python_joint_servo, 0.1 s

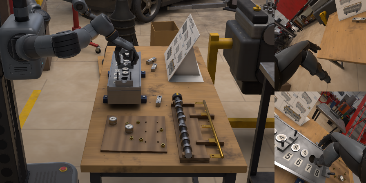R joints 94 71 -82 134 65 -79 93, 519 -82 194, -1 1 -100, 100 -9 -1, 46, tips 17 16 123, 26 78 124, 6 78 124, -13 40 66. L joints 64 141 -86 117 -86 39 -148, 378 540 144, -1 0 -100, -83 -56 1, 96, tips 17 13 122, 29 -106 123, 6 -107 125, -18 -107 121. Torso joints 585. Base. Camera 415 -1727 865, 9 89 -45, 100 -10 0
right.servo_j([1.636, 1.245, -1.431, 2.347, 1.131, -1.372, 1.631])
right.gripper.move(0.046)
right.move_thumb(0.017, 0.016, 0.123)
right.move_index(0.026, 0.078, 0.124)
right.move_middle(0.006, 0.078, 0.124)
right.move_ring(-0.013, 0.040, 0.066)
left.servo_j([1.124, 2.468, -1.494, 2.039, -1.505, 0.673, -2.589])
left.gripper.move(0.096)
left.move_thumb(0.017, 0.013, 0.122)
left.move_index(0.029, -0.106, 0.123)
left.move_middle(0.006, -0.107, 0.125)
left.move_ring(-0.018, -0.107, 0.121)
torso.move(0.585)
base.move(0.000, 0.000, 0.000)

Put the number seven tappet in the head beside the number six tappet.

right.servo_j([1.600, 1.467, -1.402, 2.407, 1.177, -1.285, 1.469])
right.gripper.move(0.045)
right.move_thumb(0.016, 0.016, 0.123)
right.move_index(0.027, 0.077, 0.124)
right.move_ring(-0.013, 0.040, 0.067)
left.servo_j([1.123, 2.467, -1.496, 2.039, -1.509, 0.669, -2.586])
torso.move(0.586)
